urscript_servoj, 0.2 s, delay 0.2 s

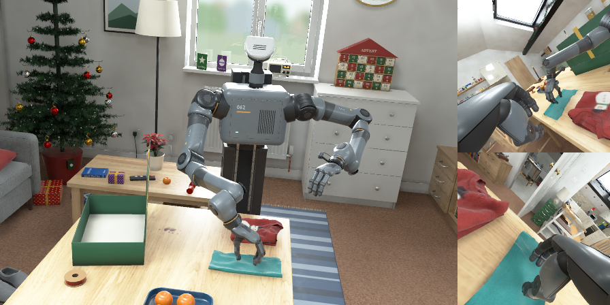R joints 40 18 -26 69 61 -71 -57, 662 -69 35, 8 -1 -100, 17 99 0, 42, tips 16 18 123, 26 76 125, 6 76 125, -15 76 121. L joints -29 78 0 126 -53 15 116, 457 204 203, 33 -36 -87, -68 56 -48, 27, tips 17 -25 124, 25 -69 124, 6 -69 124, -15 -69 121. Torso joints 663. Base. Camera 2046 -319 917, -94 11 -34, 9 99 7
servoj([0.7044, 0.3136, -0.4562, 1.2071, 1.0594, -1.2461, -0.9915]) # right
rq_move(143) # right
set_thumb([0.016, 0.018, 0.123]) # right
set_index([0.026, 0.076, 0.125]) # right
set_middle([0.006, 0.076, 0.125]) # right
set_ring([-0.015, 0.076, 0.121]) # right
servoj([-0.5122, 1.3573, 0.0050, 2.2011, -0.9202, 0.2688, 2.0310]) # left
rq_move(182) # left
set_thumb([0.017, -0.025, 0.124]) # left
set_index([0.025, -0.069, 0.124]) # left
set_middle([0.006, -0.069, 0.124]) # left
set_ring([-0.015, -0.069, 0.121]) # left
set_torso([0.663])
set_base([0.000, 0.000, 0.0000])

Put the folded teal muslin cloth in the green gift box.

servoj([0.7258, 0.2970, -0.4600, 1.1424, 1.0737, -1.2413, -1.0116]) # right
set_index([0.026, 0.075, 0.125]) # right
servoj([-0.5131, 1.3569, 0.0061, 2.2008, -0.9200, 0.2689, 2.0308]) # left
set_thumb([0.017, -0.024, 0.123]) # left
set_index([0.026, -0.069, 0.124]) # left
set_middle([0.006, -0.068, 0.124]) # left
set_ring([-0.015, -0.068, 0.121]) # left
set_base([0.000, 0.000, 0.0004])
